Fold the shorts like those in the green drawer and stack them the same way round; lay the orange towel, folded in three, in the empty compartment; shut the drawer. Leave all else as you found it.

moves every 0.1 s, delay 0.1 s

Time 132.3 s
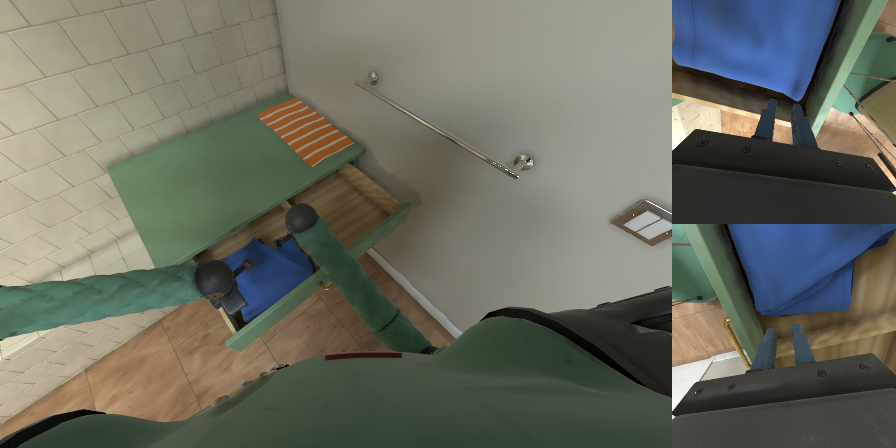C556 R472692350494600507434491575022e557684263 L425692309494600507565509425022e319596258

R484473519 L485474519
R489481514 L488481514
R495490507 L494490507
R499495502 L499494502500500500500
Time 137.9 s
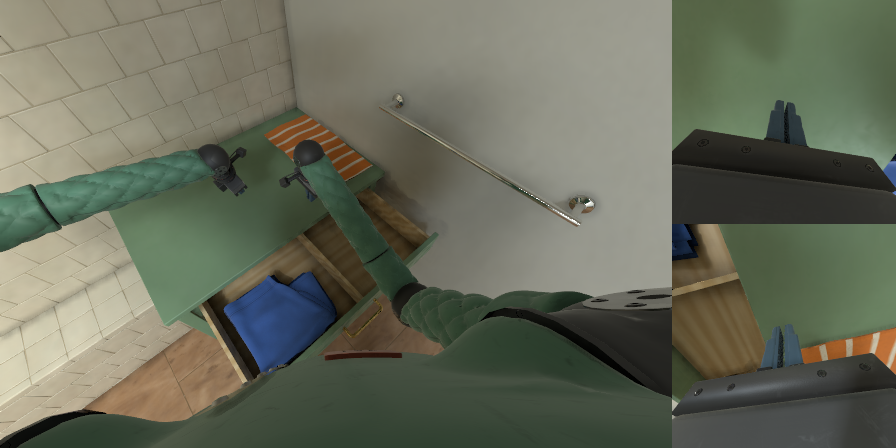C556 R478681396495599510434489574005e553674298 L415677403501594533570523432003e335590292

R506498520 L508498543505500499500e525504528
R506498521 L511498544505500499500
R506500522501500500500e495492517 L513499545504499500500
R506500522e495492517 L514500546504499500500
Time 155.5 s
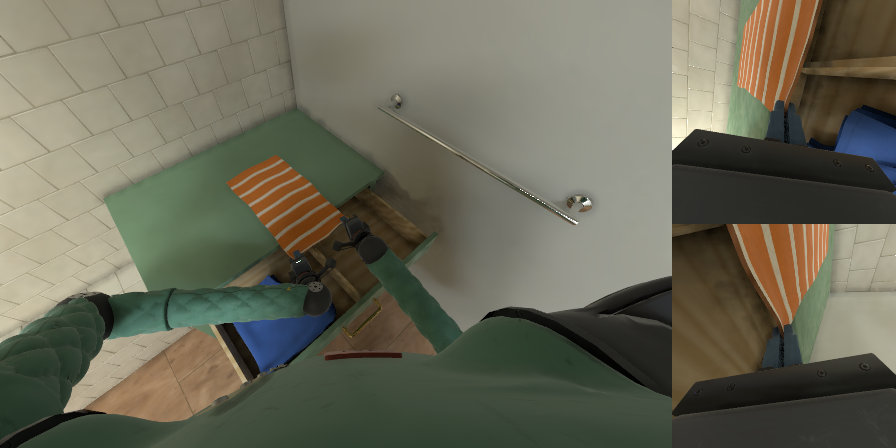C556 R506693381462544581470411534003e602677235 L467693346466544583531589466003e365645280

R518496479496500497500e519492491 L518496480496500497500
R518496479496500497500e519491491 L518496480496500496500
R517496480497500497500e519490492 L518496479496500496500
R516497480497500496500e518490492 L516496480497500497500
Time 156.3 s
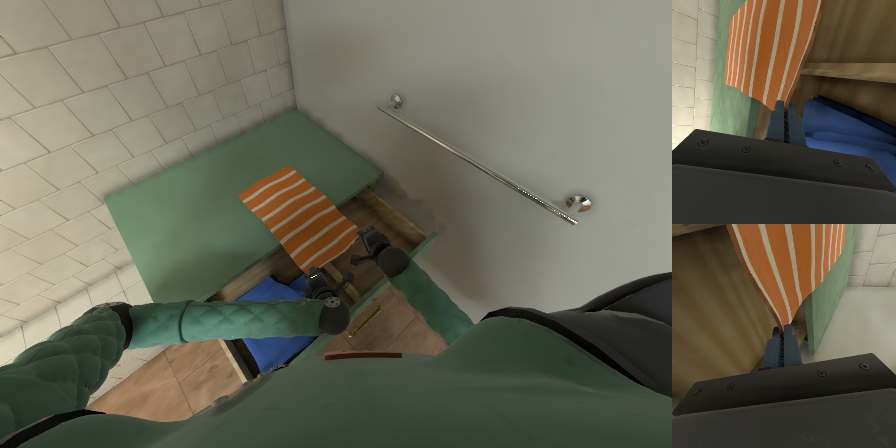C556 R521691365466555576462418543003e618669225 L482691331470554579538582458003e373653278

hold
hold
R500498499
hold
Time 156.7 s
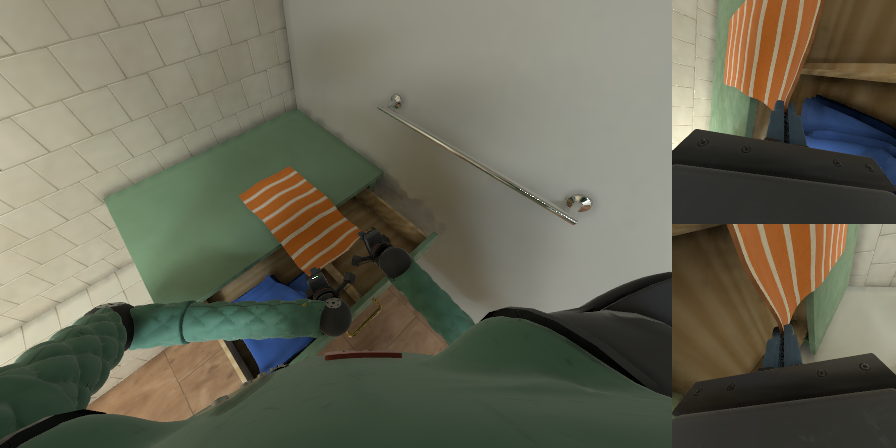C556 R521691365466555576462418543003e618669225 L482691331470555578538582457003e373653277

R499495500499500499500 L499496499499500499500
R497490501498500498500 L497490501498500498500
R495483504497500497500 L495483504497500497500
R494478507496500496500 L494478506496500496500e491490506
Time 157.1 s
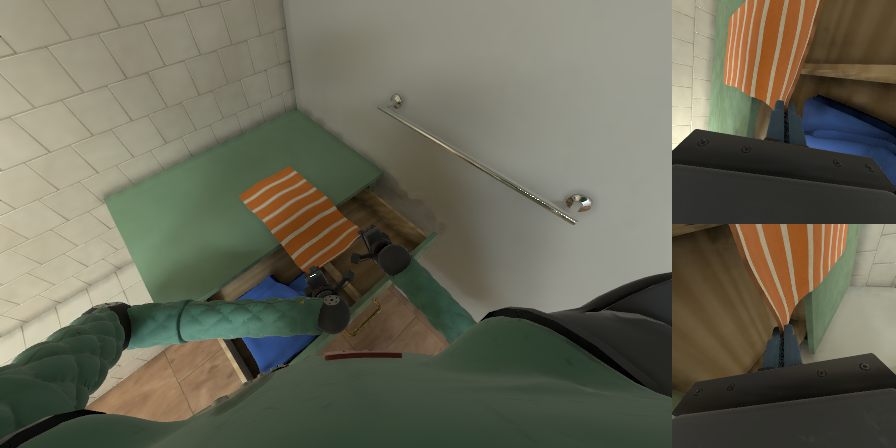C556 R520687366467558575460420545003e618670229 L480687332472557577540580455003e371651278

R493476508495500495500e494506530 L493476508496500496500e489488507
R491475509495500495500e491507533 L492475509495500496500e489488505
R490477509495500496500e489507534 L491477509495500496500e488489503
R490478510495500496500e487507536 L490479510495500495500e487489503
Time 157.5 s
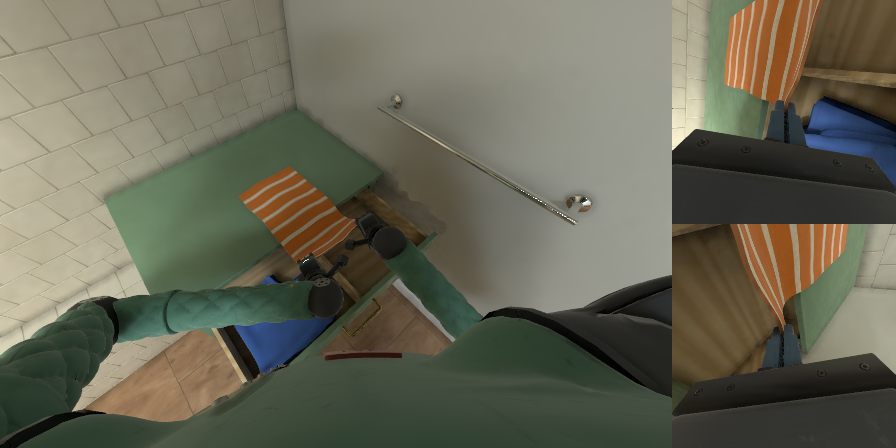C556 R517679369471564571456425550003e616672238 L478679335475564573544575450003e368648279

R489479511494499495500e484507539 L490480511495500495500e487488503
R488480512494499494500 L489481512494500495500
R488481514494500494500 L487481513494500494500
R487482515493501494500 L486482515494500493500
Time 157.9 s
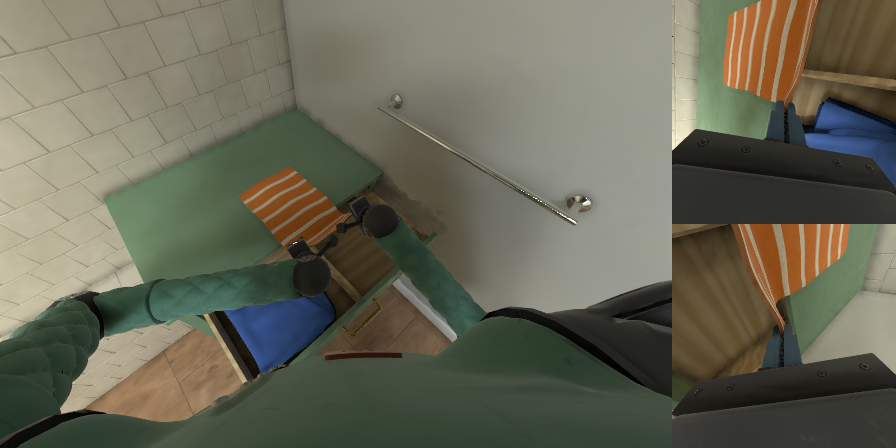C556 R512671374476572565450433555003e610674253 L474671340480571567549567444003e363643280

R486482516493500494500 L485482516493500494500
R485484516493500494500 L486484516493500494500
R485486517493500494500 L486486516494500494500
R485488518493500494500e469499543 L485488517494500494500e484484501
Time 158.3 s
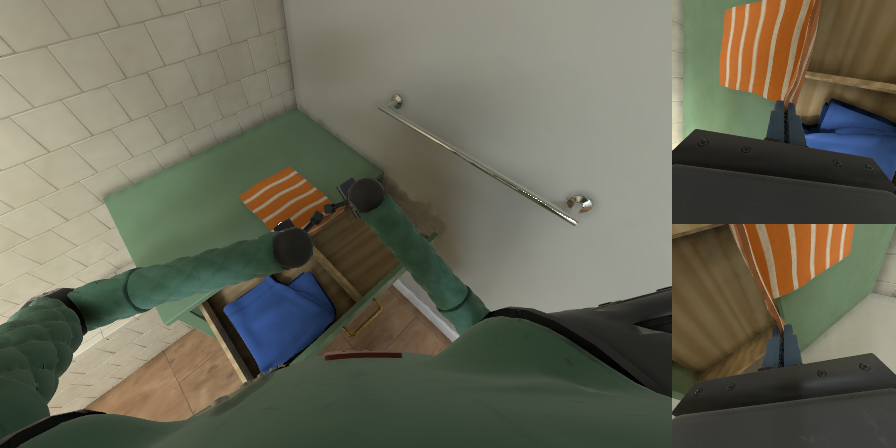C556 R506663383483581556444445562003e598675275 L467663348488580559556555438003e355636279

R484492517493500493500e469498539 L485492517493500494500
R485497516493500493500 L485497517493500493500
R485501517492500493500 L485501517492500492500
R485504518492500493500 L485505517492500492500
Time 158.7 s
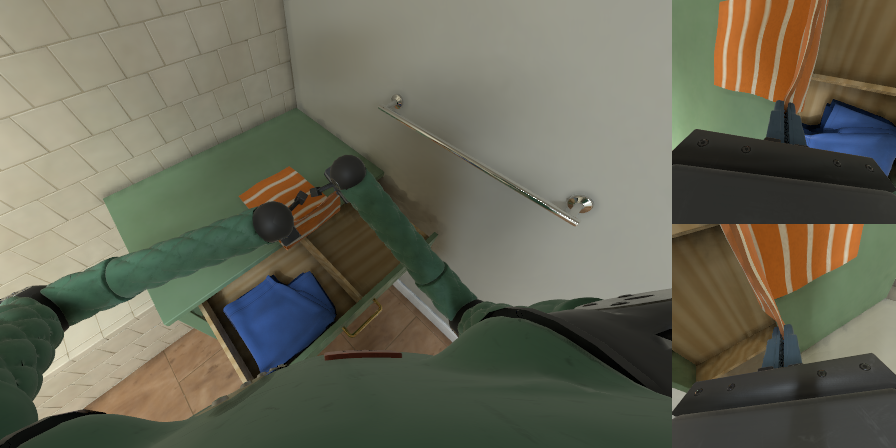C556 R500662389491587548440456567003e589674287 L461662355495586551560544433003e351632278

R484506518492500493500 L485507518492500493500
R485509517491500492500 L485509518492500493500
R486510517491500492500 L485510517491500492500
R487511516492500492500 L486511515491500492500
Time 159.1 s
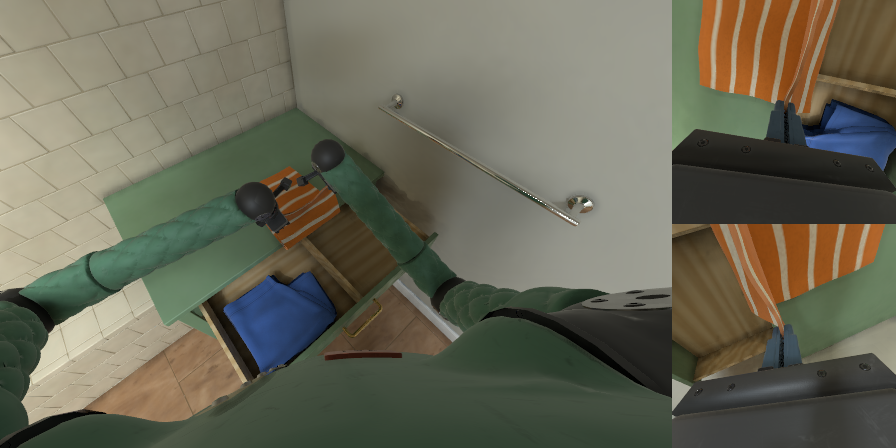C556 R493666397501593537436473571003e578671300 L454666363504592540564528429003e346628276

R488512514492500493500e474492523 L488512514492500492500
R489513513492500493500 L490514513492500492500
R490515512492500493500 L491515512492500493500
R491517511492500493500 L491517511493500493500
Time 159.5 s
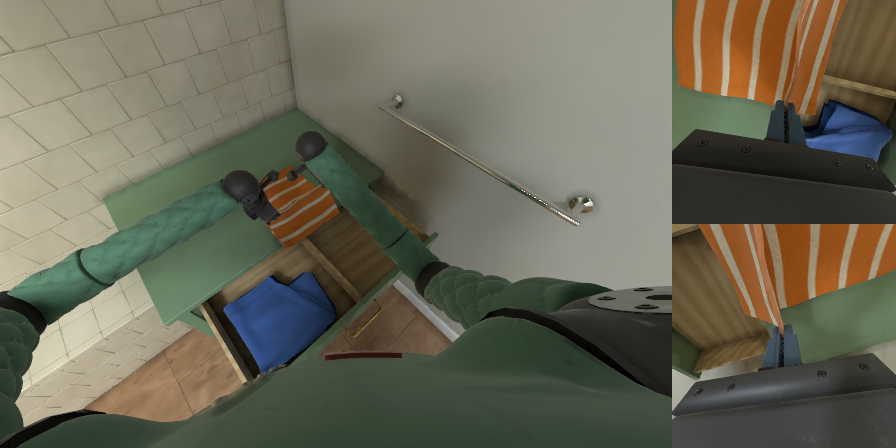C556 R487673404513596524433491574003e567666312 L449673370517595526567509426003e344627273

R492520510492500493500 L492520510493500493500
R493521509493500493500 L492522509492500493500
R493521507493500494500 L494521507493500494500
R496516506495500496500 L496517505495500495500
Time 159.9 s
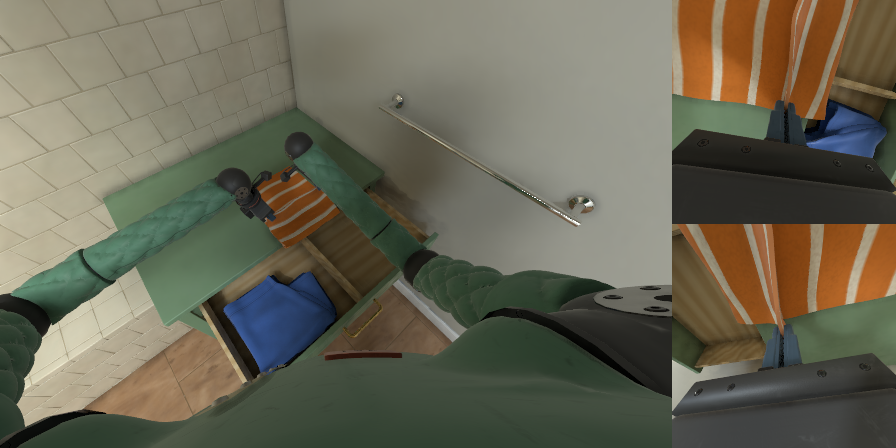C556 R484682408522596514433505574003e561664316 L445682374526595517567495426003e345628272

R498511503496500497500 L498511503496500497500
hold
hold
hold
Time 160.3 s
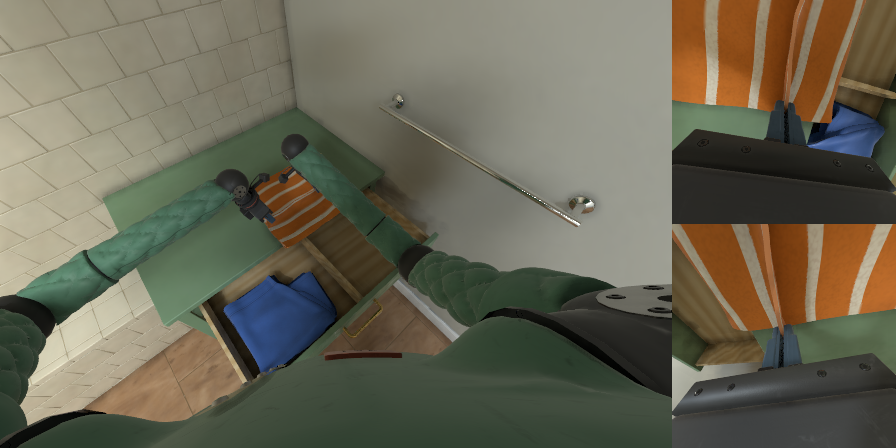C556 R483686409526596509434511574003e558662319 L444686375529595513567489426003e346629272

hold
hold
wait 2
R502499499 L502498499
hold
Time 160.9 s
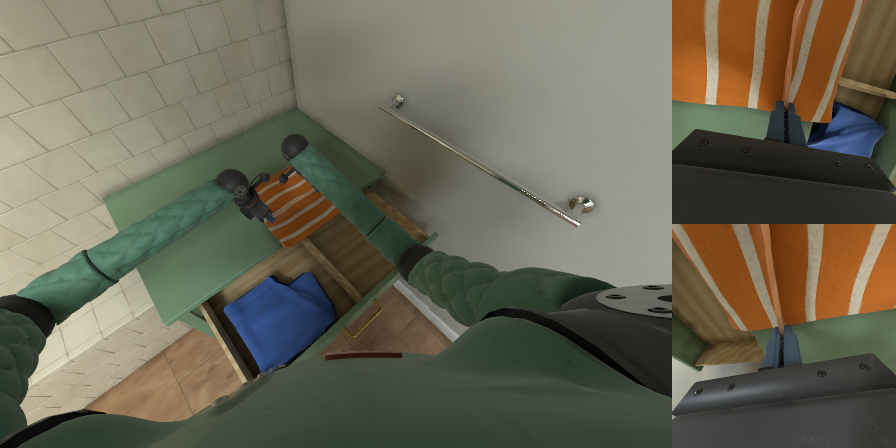C556 R483686409526596509434511574003e558662319 L444686375529595513566489426003e346629272

hold
hold
R499501502 L499501502
R497503504 L497503504
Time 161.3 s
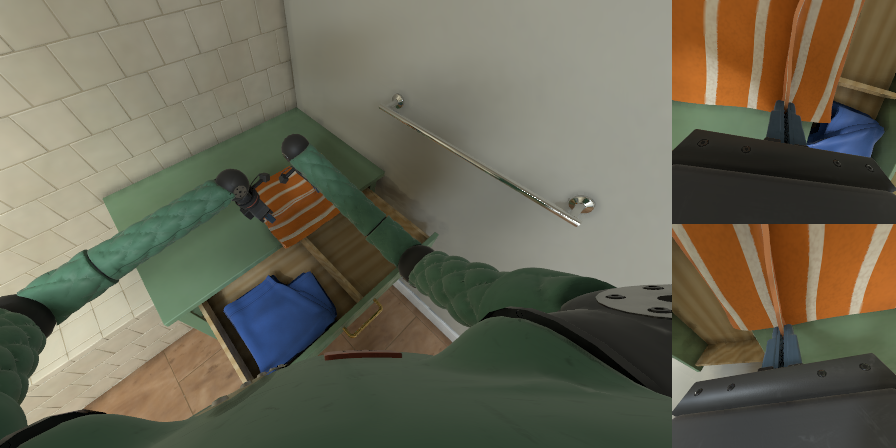C556 R483686410526596509434511574003e557662319 L444686375529595513566489426003e346629273

R496504504 L496504505
R496504504 L496504504
R497504504 L497504504e502499505
R497504504 L497504504
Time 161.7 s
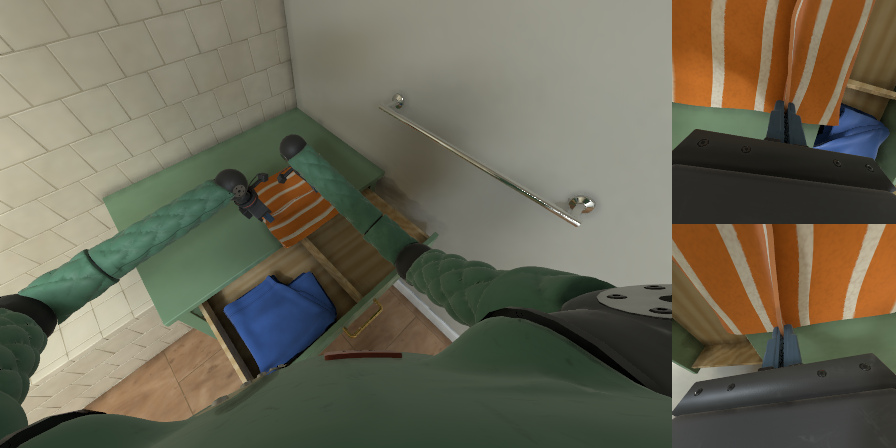C556 R481688412526596509434511574003e556661320 L442688377529595513566489426003e346629273

hold
R500499500
hold
hold
R501498500500500500540 L501499499500500500540
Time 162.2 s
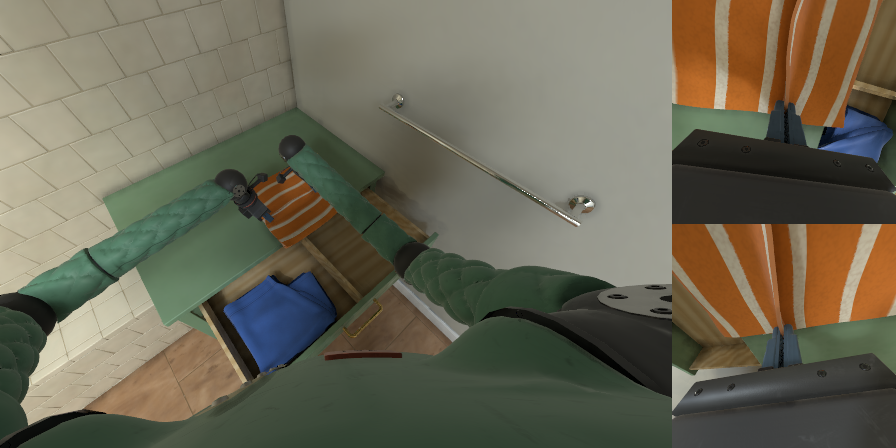C556 R480689413526596509434511574003e555661321 L442689378529595513566489426003e346629273

R501499500500500500540 L501499499500500500540
R501499499500500500540 L501499500500500500540
R501498499500500500524 L501498500500500500522
L501498499
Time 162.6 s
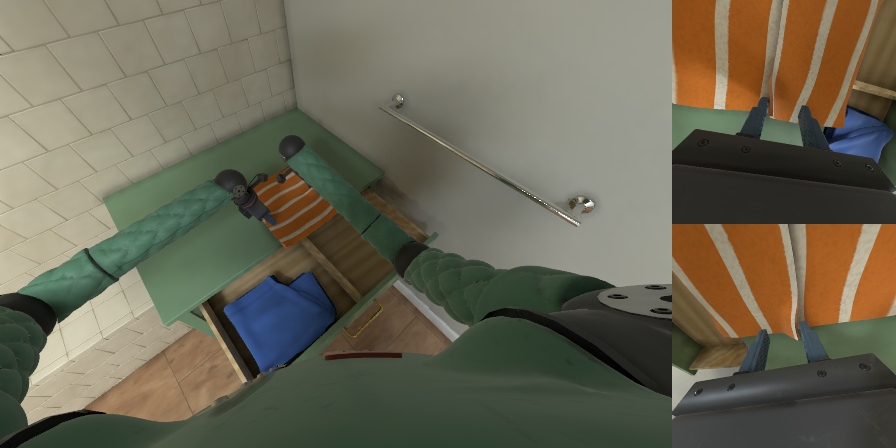C556 R480689413526596509434511574047e555661321 L442689378529595513566489426043e346629273

hold
hold
R501499499
hold
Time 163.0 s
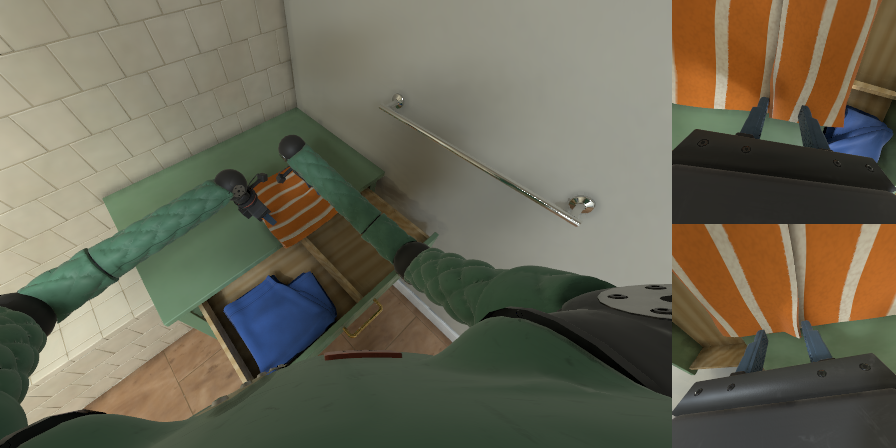C556 R480689413526596509434511574048e555661321 L441689378529595513566489426046e346629273

hold
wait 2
R500493501502500501500 L499494502501500501500
R496484505504500503500 L496485505503500503500
R490475512505500505500e489494508 L490475512506500505500
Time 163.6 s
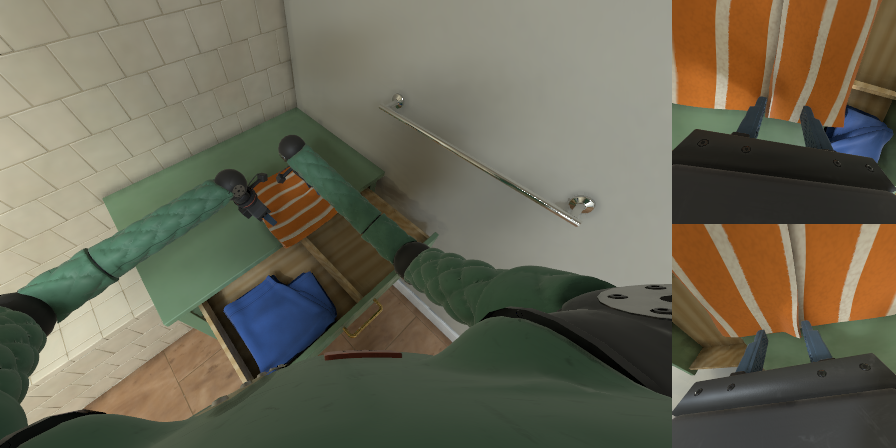C556 R480689413526596510434510574048e555661321 L441689378529595513566490426049e346629273

R483470520507500507500e483490512 L483469519507500506500
R480474521506503507500 L481473521505497506500
R484486516502508506500 L484486518502491504500
R488496512499513506500 L488496514499487502500
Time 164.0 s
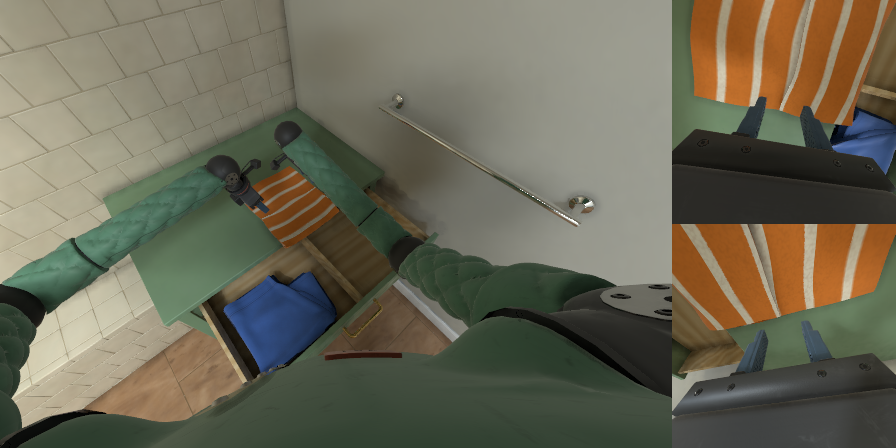C556 R473678420517597518434498576048e550658324 L435678386521595521568501427049e343623276

R490498510499514507500 L490498511498486501500
R491498508499515507500 L491498510497485501500
R492499507498515506500 L492498509497484500500
R492498507498515506500 L493497508497484500500
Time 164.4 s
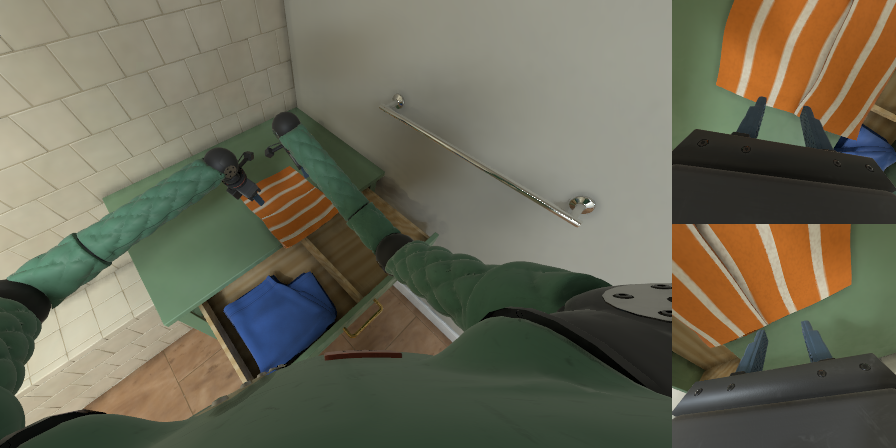C556 R467677426511599512454494589048e539656325 L429677392514597522583500445049e346624278

R493499506498515506500 L493499507497485501500
R493498506498515506500 L494499507497485501500
R494498505498514506500 L494498507497484501500
R494498505498514506500 L495498506497485501500
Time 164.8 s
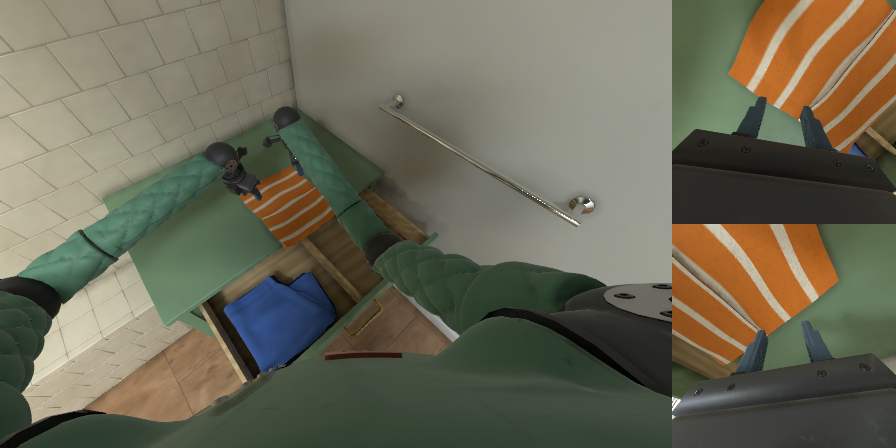C556 R464678428505600507473494596048e533655324 L426677395510597520593499463049e348625280

R494499505498515506500 L495498506497485501500
R494498505498515506500 L495498506497484500500
R493498505498514506500 L495499505497485500500
R493498506498515506500 L495499505497485501500e509501511
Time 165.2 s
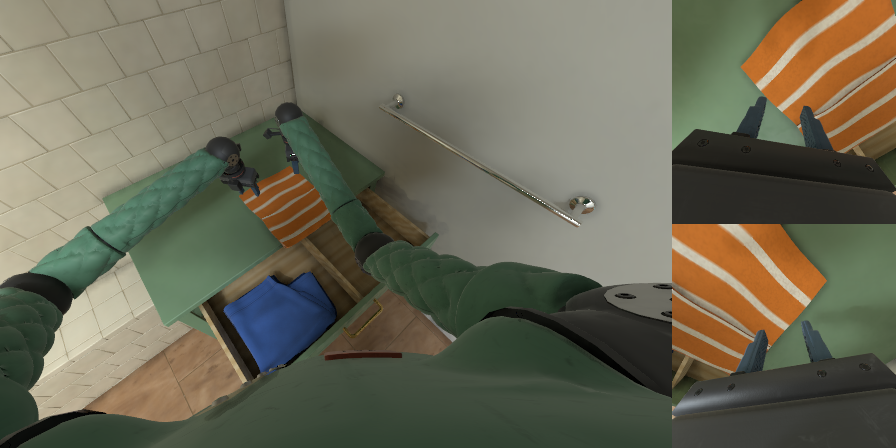C556 R461678431496600503498497600048e526653323 L423677398504598517599498488049e352627283

R493497506498515507500 L495498506498485501500
R493498506499514506500 L494498507498485501500
R493499506499515504500 L494499508498484501500
R492499507499515503500e481489504 L494500508499485500500
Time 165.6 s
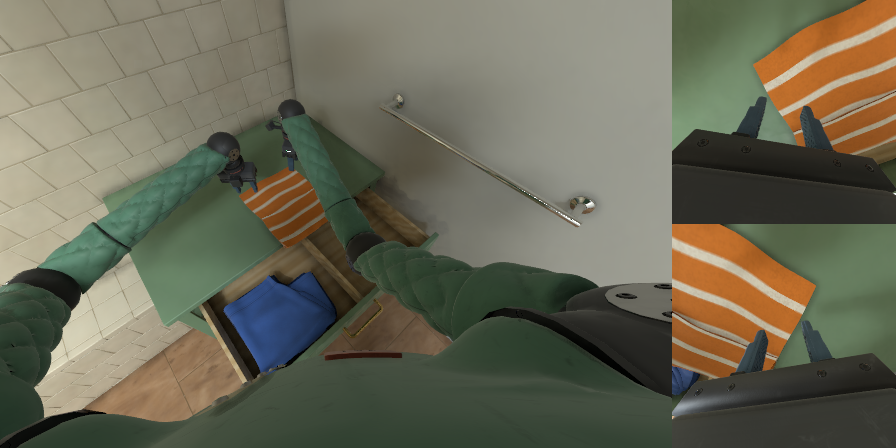C556 R457677434488599502520500598048e520652323 L420677401500599514599499511049e355628286

R493501508500516501500 L494502509500484500500
R491503507501516500500 L494503509500484501500
R492504508501516500500 L495504509500484501500
R492505508501516500500 L495505509500485501500
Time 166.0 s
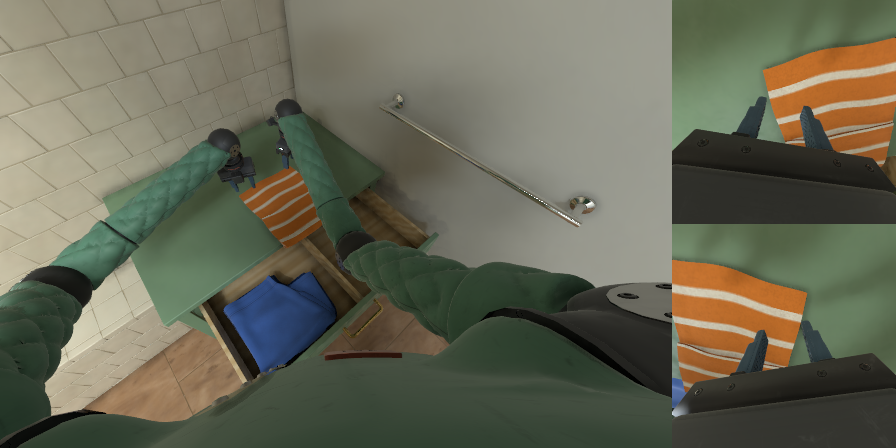C556 R454679437487599504540501592048e515650322 L417679405497599512595499532049e357629288

R492506507501516500500 L495506509500485501500
R492508507501516500500 L495507510500484500500
R491508507501516500500 L496508510500484500500
R491507506501514500500e495486513 L496507508501487501500
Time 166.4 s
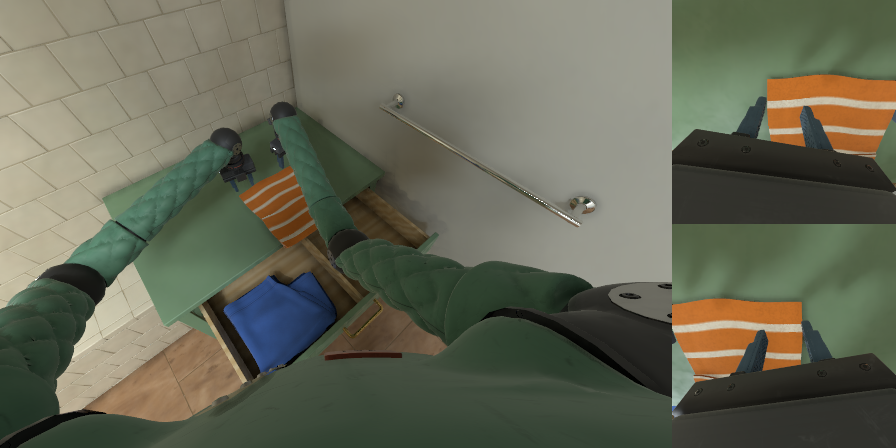C556 R450682441489599508561500579048e509647322 L415682409494599511585500553049e362632290

R494505505500511500500e501487515 L496505506501489501500
R498502504500508500500e502489514 L498503504500492501500
R500500501e499491510
L501498500
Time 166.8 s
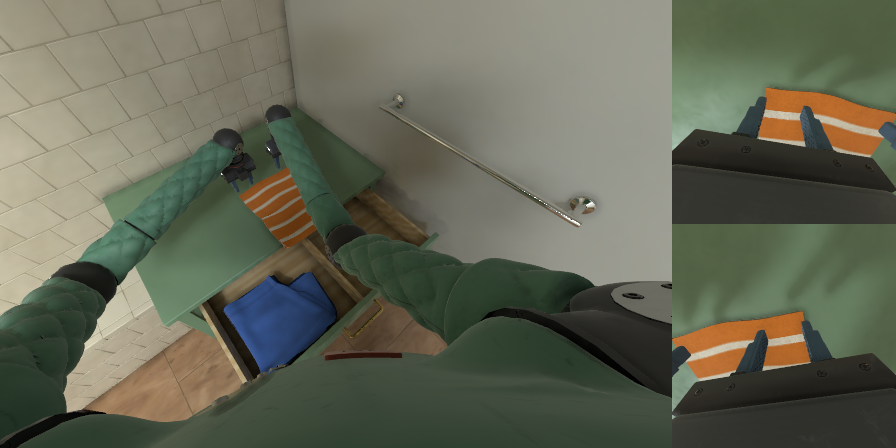C556 R447685443491599510574500567048e509645325 L413685412491599510575500567049e366633291

hold
hold
hold
R500504499499500499500 L501504500499500499500
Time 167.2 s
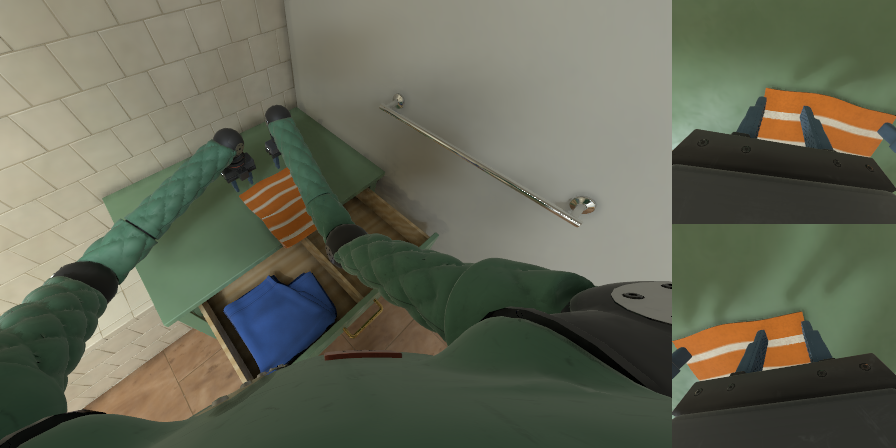C556 R447685443491599510574500567048e509645325 L413685413491599510574500567049e366633292

R499509500 L500510501499500498500
R499512500498500498500 L500512502498500498500
R499512499498500498500 L500512502498500498500
R498511499498500498500 L500511502498500498500e509499509
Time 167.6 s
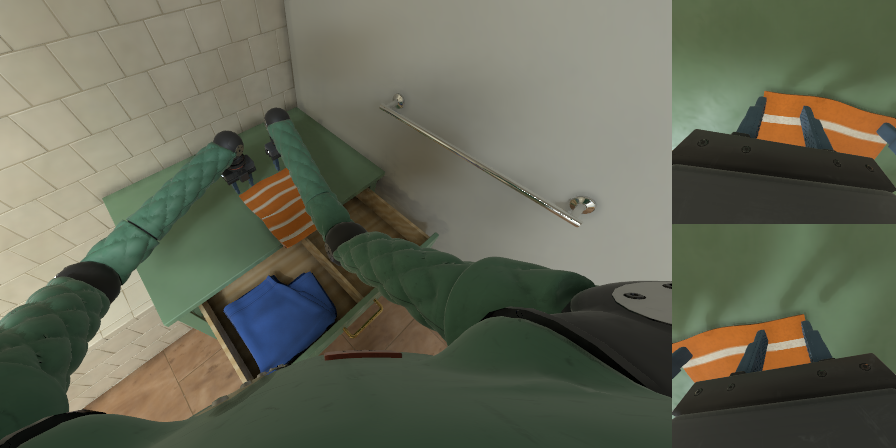C556 R446689444493599508574500567048e508644326 L412689413493599508574500567049e367634292

R499510499498500498500 L500511501498500498500
R500505499 L500506500
hold
hold
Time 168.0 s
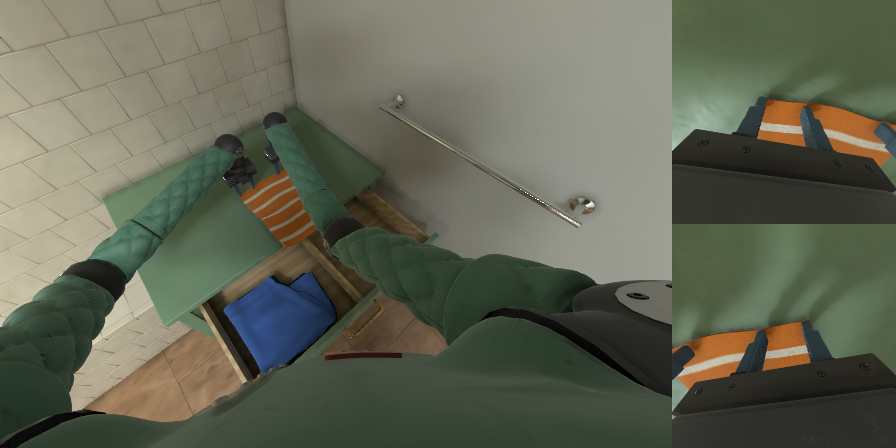C556 R445694444495600506574500567048e507641327 L412694414496600505574500567049e369635293

hold
hold
R501500499 L501500500
R501502499 L501501500
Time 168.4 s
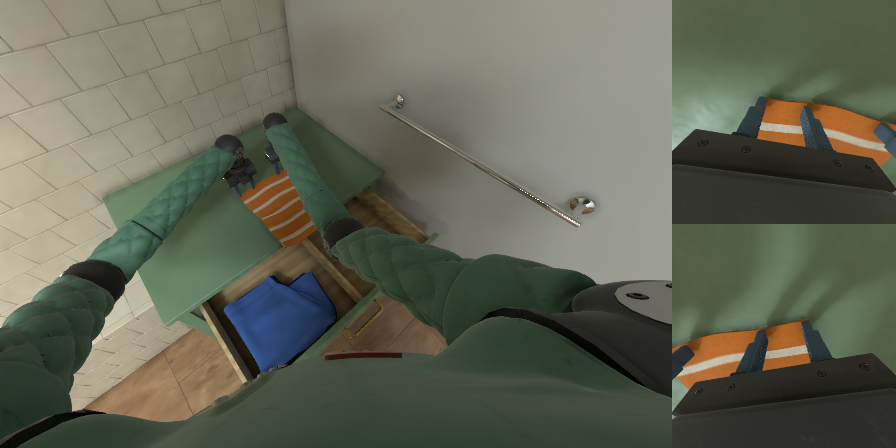C556 R445694444495600506574500567048e507642327 L412694414496600505574500567049e368635293

R501503499 L501502499
R501502499 L501501499
R501502499 L501501499
R501503499 L501502499
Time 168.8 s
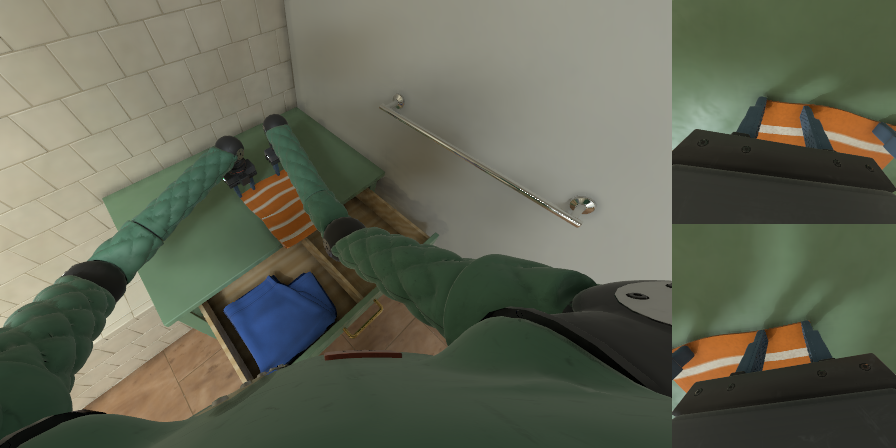C556 R445696444495600506574500567048e507642327 L412696414496600505574500567049e369635293

L501503499
hold
hold
hold
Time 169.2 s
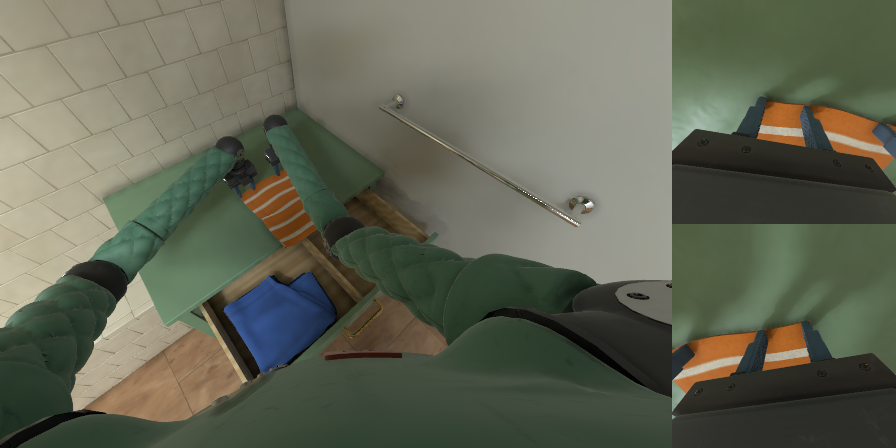C556 R445696444495600506574500567048e507641328 L412696415496600505574500567048e369635294

hold
R501503499
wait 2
R501502498500500500490 L502502499500500500490
R500502497500500500490 L503502500500500500490
R499502497500500500490 L504502501499500500490
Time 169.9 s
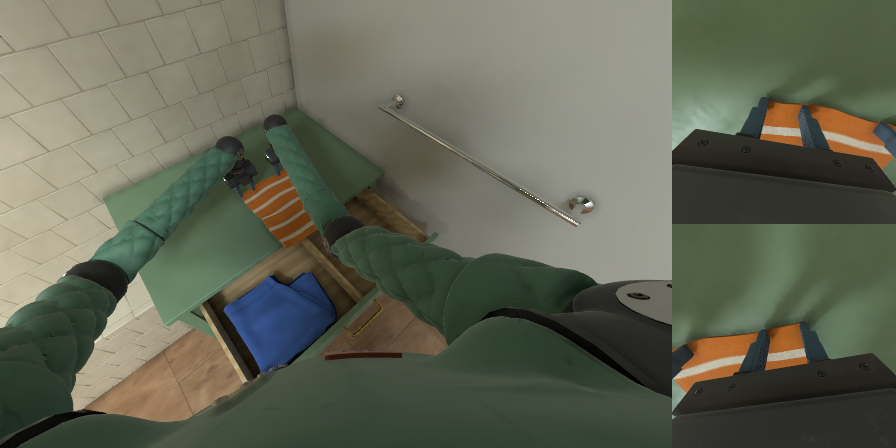C556 R444696444495600505574500567038e507641329 L412696415496600505574499567039e369635294

R499502496500500500490 L503501501499500501490
R499503496500500500490 L503501501500500501490
R499502497500500500490 L503501501500500500490
R500502497500500500490 L502502500500500500490
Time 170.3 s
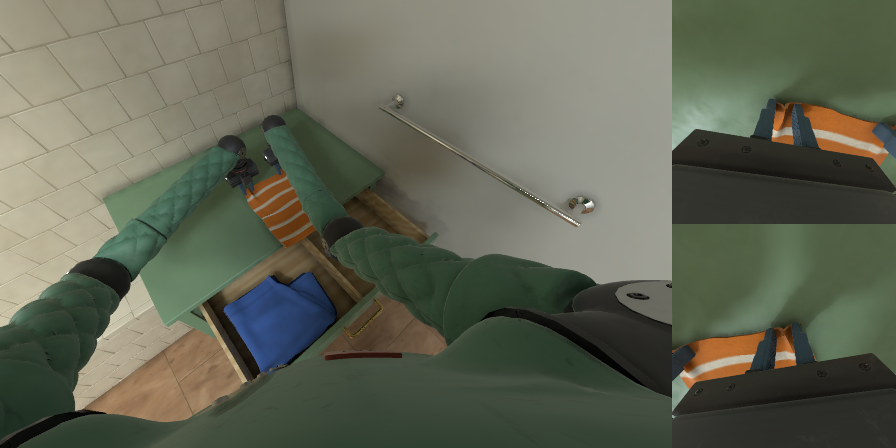C556 R443696443495600505574500567019e506641328 L413696416496600505574500567019e370635295

R500502497501500500491 L502502500500500501491
R500502497501500500493 L502501500500500501493
R501503498500500500495 L502501499500500500495
R501503498 L501502499
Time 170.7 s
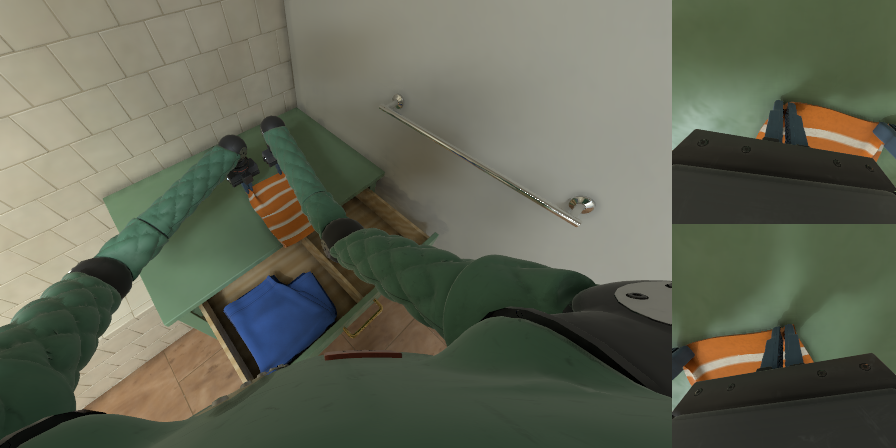C556 R443696442495600506574500567005e506642327 L414696417496600505574500567005e371635295

R501502498
hold
R501502499500500500490 L501501499500500501490
hold
hold
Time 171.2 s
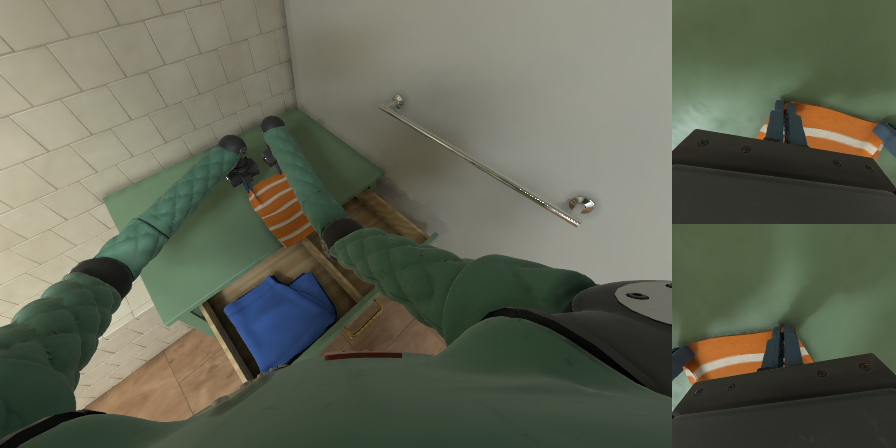C556 R442696442496600505574500567004e506641328 L414696417496600505574499567004e371635295

R503496497503500503500 L502495498502500502500
R504489496505500505500 L503489497504500505500
R506481494507500506500 L506481494507500507500
R507474492509500508500 L507475492509500508500
